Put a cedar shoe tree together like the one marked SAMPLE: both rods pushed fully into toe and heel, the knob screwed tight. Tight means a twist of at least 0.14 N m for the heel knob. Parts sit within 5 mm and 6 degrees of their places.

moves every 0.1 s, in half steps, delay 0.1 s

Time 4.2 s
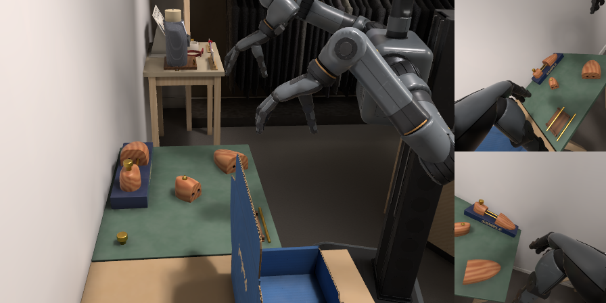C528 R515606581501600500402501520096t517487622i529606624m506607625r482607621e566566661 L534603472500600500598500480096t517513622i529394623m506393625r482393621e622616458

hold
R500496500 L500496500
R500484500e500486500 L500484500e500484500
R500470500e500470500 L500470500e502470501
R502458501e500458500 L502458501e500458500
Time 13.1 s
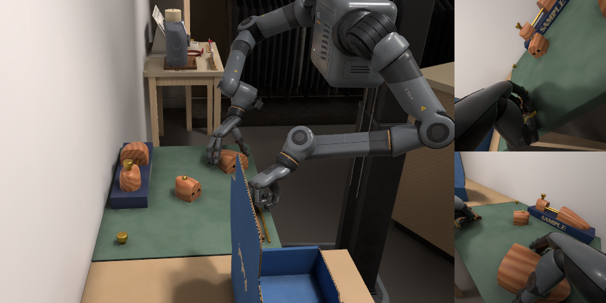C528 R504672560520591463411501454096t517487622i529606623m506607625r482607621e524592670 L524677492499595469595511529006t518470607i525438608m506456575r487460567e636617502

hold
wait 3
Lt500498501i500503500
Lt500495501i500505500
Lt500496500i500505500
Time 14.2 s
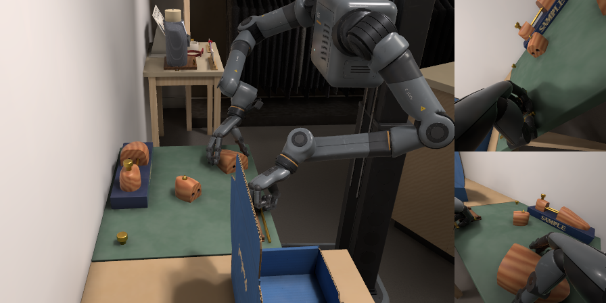C528 R504672560520591463411501454096t517487622i529606623m506607625r482607621e524592670 L524678492498595469595511529000t517465608i525445609m506456575r487460567e635617503

Lt501500499i500501499
R500500500 Lt501497498i500502498m500500498r500500498
Lm500500497r500500497
Lt501496499i500504499m500500497r500500497
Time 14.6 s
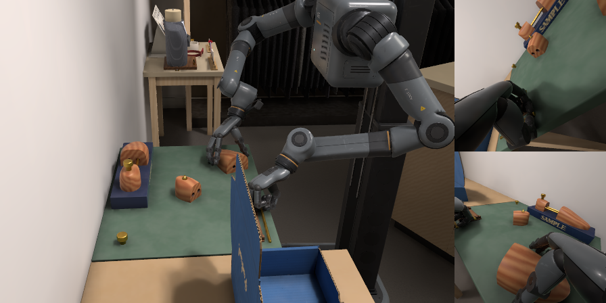C528 R504673560520591463411501454096t517487622i529606623m506607625r482607621e524592670 L524678492498595469595511529000t517465607i525446608m506456574r487460566e635617503

L501498502m500500497r500500497
L500496508m500500497r500500497
L498496522t501497499i500503498m500500497r500500497
L494496536t501498499i500502498m500500497r500499498
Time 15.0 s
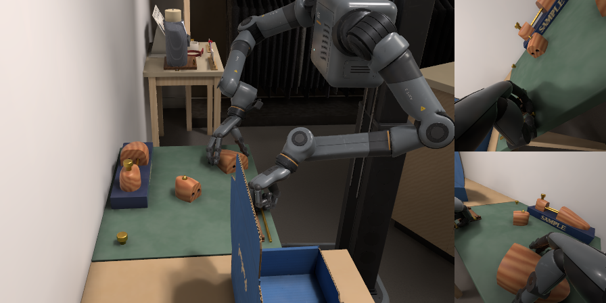C528 R504672560520591463411501454096t517487622i529606623m506607625r482607621e524592670 L524678493498595469595511529000t517464608i525446609m506456570r487460562e635617503

L491498550e489514516
L491500560t500498499m500500499
L492500562m500500501r500500501
L493500558
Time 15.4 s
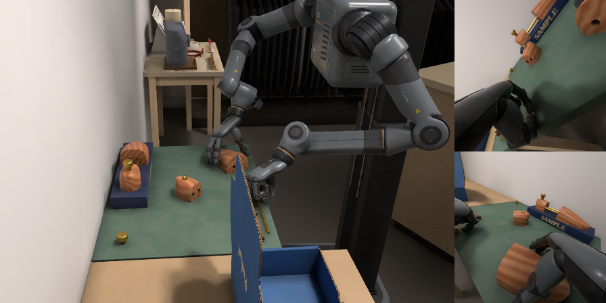C528 R504672560520591463411501454096t517487622i529606623m506607625r482607621e524592670 L523677503498595469595511529000t517464608i525446609m506456567r487459560e634620507

L493500550
L495500538
L497502524
L498504512
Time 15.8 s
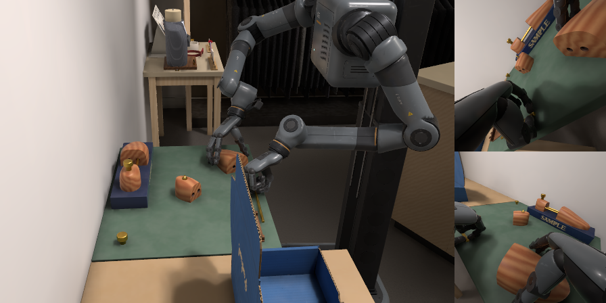C528 R504672560520591463411501454096t517487622i529606623m506607625r482607621e524592670 L522677514498595469595511529000t517464607i525446609m506456568r487459561e631623512

hold
hold
hold
Rt500505501i499495501m500494500r500495500 Lt500499500i500501500
Rt500511502i499489501m500489500r501489500 Lt500500501i500501500
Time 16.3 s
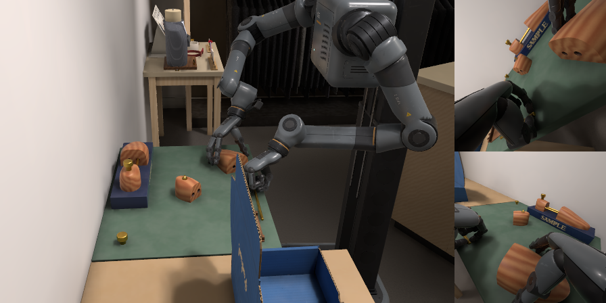C528 R504672560520591463411501454096t517487622i529606624m506607625r482607621e524592670 L521678516498595469595511529000t517464607i525446609m506456568r487459561e631624513

Rt500511501i499489501m500488500r501488500 Lt500501500i500499500
Rt500512500i499488500m500488500r501489500 L500500500t500502500i500498500
Rt500511500i500501500m500488500r501488500 Lt500503500i500497500
Rt500503501i500499500m500501500r500496500 Lt500503500i500496500
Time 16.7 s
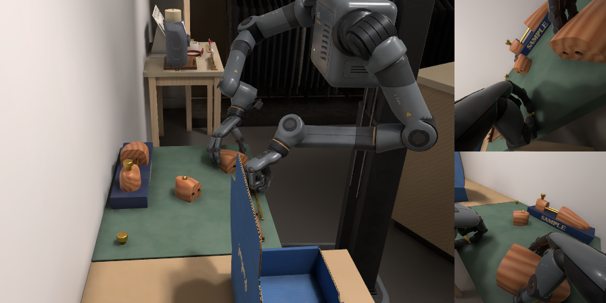C528 R504673560520591463411501454079t517498623i528593625m506594625r483592621e524592670 L521678515498595469595511529000t517466608i525445609m506456568r487459561e631624513

Rt500508502i500496501m500501500r500499500 Lt501506500i501492500m500500503r500500503
Rt500515502i499493501m500499500 Lm500500505r500501504
Rt500516501m500497500 Lm500500505r500501504
Rt500514501i500493501 Lr500500503
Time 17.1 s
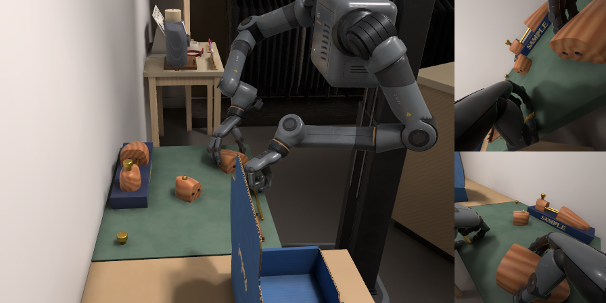C528 R504672560520591463411501454079t517499624i528594625m506595625r483592621e524592670 L521678516498595469595511529008t517471608i525437609m506456572r487460564e631624513

R498494501m500496500 L501500498m500500502
R493480502500502500500 L502498492504500499500r500500501
R481474507500510500500 L504498480511500499500
R466480515500522500500 L506500466516498501500
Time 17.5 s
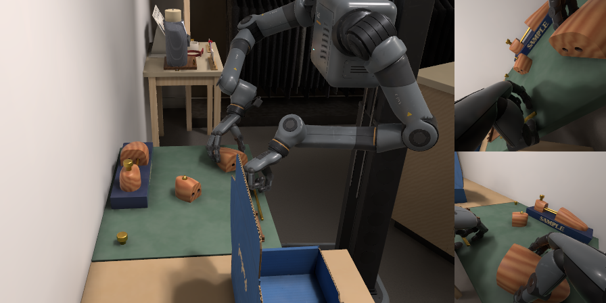C528 R503670561520591463411501455078t517500624i528594625m506595625r483593621e524591671 L522677514499596471595510529009t518472608i525436609m506456575r487460567e631624513

R458490521500528500500 L505500456523496501500t500499500e511484470
R454496522500528500500 L505500449525494499500e511482464
R457502518500526500500 L504500453525494499500
R464510516500524500500 L504500457523496501500
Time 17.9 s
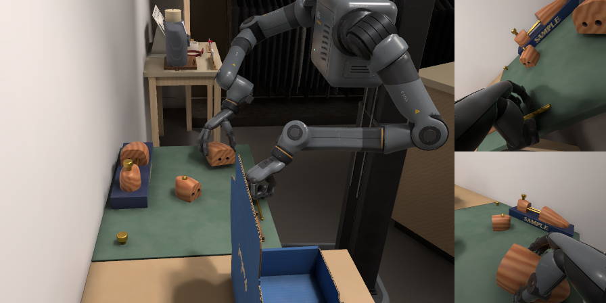C528 R493668565512591460403501474078t517500624i528594625m506595625r483593621e526592673 L523678505500599488594504534009t518471608i525436609m506456575r487460567e633620507

R476514512499516502500 L503500468516496501500
R488520505 L504502478511498499500
R497518503500502500500 L502504488506498500500
R502510501 L500504494
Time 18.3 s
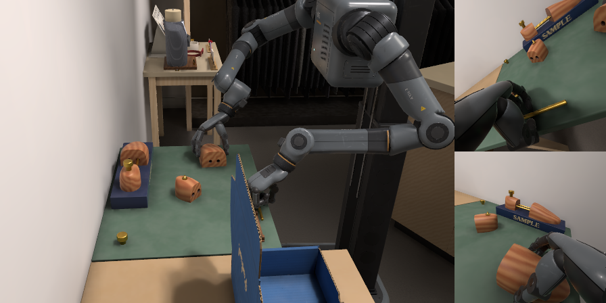C528 R489672567508591459401501483078t517500624i528594625m506595625r483593621e528595673 L523678500500600500593500536008t518471608i525436609m506456575r487460567e635617502

L500504500500500500500
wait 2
R500500500
Lt499501500
Lt500496500i500505500
hold
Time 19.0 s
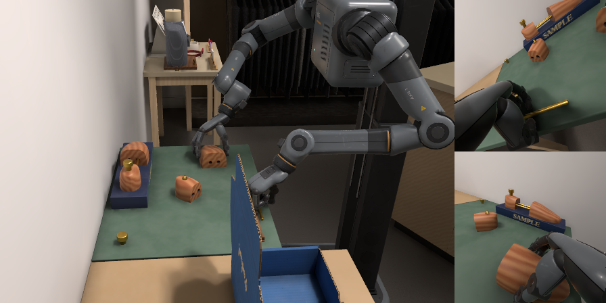C528 R489672567508591458401501483078t517500624i528594625m506595625r483593621e528596673 L523678499500600500593500536008t517471607i525436609m506456575r487460567e635617501

Li500505500
Lt500498500i500505500
Lt500498500i500505500
Lt500498500i500505500
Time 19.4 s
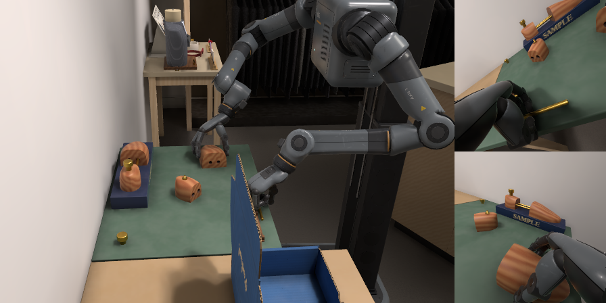C528 R489672567508591458401501483078t517500624i528594625m506595625r483593621e528596673 L523678499500600500593500536001t518467607i525443609m506456575r487460567e635617501

Lt500497500i500504500
Lt500499500i500499500
Li500501499m500500499
Lt500498498i500503498m500500497r500500497
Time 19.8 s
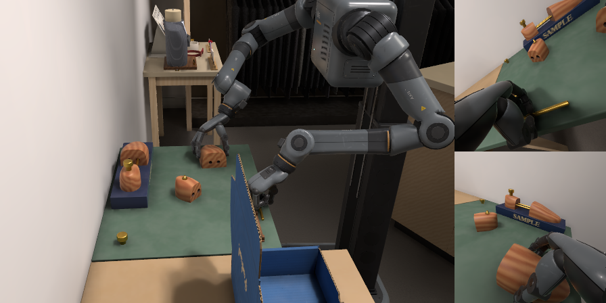C528 R489672567508591458401501483078t517500624i528594625m506595625r483593621e528596673 L523678499500600500593500536000t518465607i525446609m506456575r487460567e635617501

L500498500t500498499
L500490500t500497499m500500497r500500497
L500484500i500503499m500500497r500500497
L500482500m500500497r500500497
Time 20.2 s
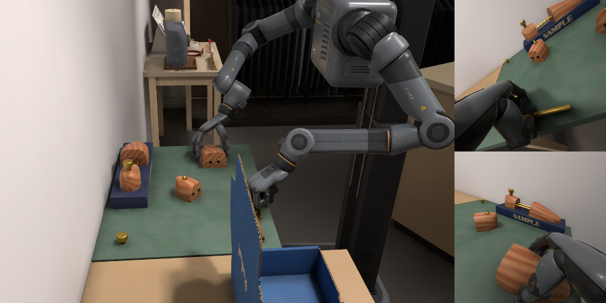C528 R489672567508591458401501483078t517500624i528594625m506595625r483593621e528596673 L523677499500600500593500536000t517465607i525447608m506456571r487460563e635617501

L500476500m500500497r500500497
L500464500t501497499i500504498m500500497r500500497
L489462509499500504500
L469468526499498510500m500500497r500499499
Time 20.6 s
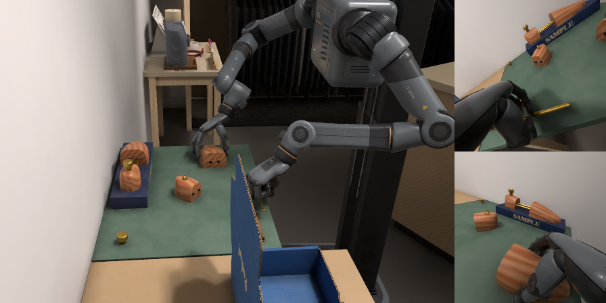C528 R489672567508591458401501483078t517500624i528594625m506595625r483593621e528596673 L523671500499600500593501536000t517465607i524447609m506456567r487460559e635616500

L456482541498496514500
L450496550497496518500
L447504551498496520500r500499499e472532540
L447508551498496520500e470530539
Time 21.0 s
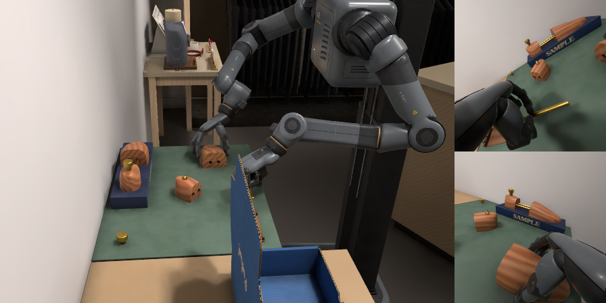C528 R489672567508591458401501483078t517500624i528594625m506595625r483593621e528596673 L513668509488599498592512538000t517465607i524447609m506456565r487459559e631622506

L448510549498496520500
L447510551498496520500e467526540
L447510551497496518500e462522516
L448512549497496518500e455518491
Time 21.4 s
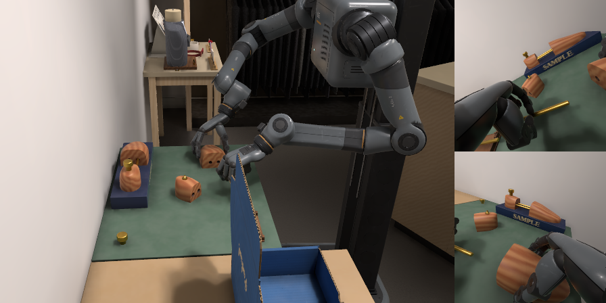C528 R489672567508591458401501483078t517500624i528594625m506595625r483593621e528596673 L501670520474596496588525541000t517465607i524447609m506456565r487458558e624628515

Rt502513501 L456516543499498516500e460516488
L468522532500498513500e472512502
L482520520500500508500
L491510508499500504500
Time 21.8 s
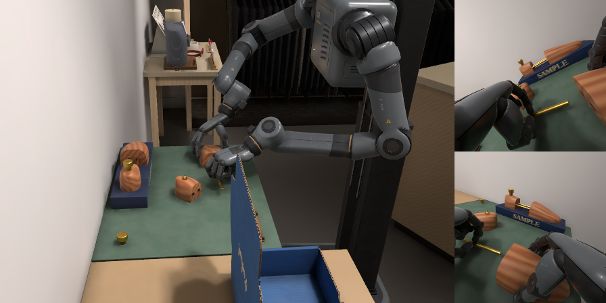C528 R489672567508591459401501483078t518500624i528594625m506594625r483593621e528596673 L492674528464593494584535543000t517465607i524447609m506456565r487458558e616632515

L498504501499500502500
hold
hold
L500498506502502501500
